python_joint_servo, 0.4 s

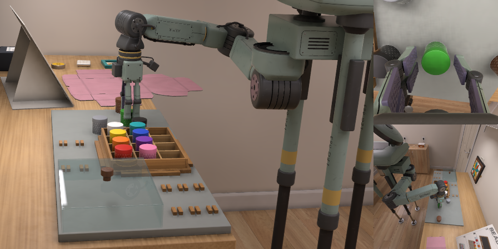R joints 96 97 -76 117 -77 99 -167, 566 -250 65, 0 0 -100, 17 -99 0, 56. Torso joints 577. Base. Camera 816 1448 576, -23 -92 -30, -97 22 6
arm.servo_j([1.667, 1.698, -1.334, 2.040, -1.349, 1.721, -2.910])
arm.gripper.move(0.056)
torso.move(0.577)
base.move(0.000, 0.000, 0.000)

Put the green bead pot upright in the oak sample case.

arm.gripper.move(0.006)
